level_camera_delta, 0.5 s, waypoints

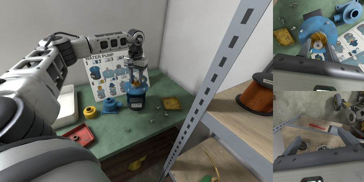R 338 473 -394, 0 100 0, -78 0 63, 110. L -4 321 504, 0 100 0, -88 0 47, 44. Base. Head 39 39. Camera 520, 0 63 78, 100 0 0

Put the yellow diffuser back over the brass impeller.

R500500500 L489473497500492500500 B500500500
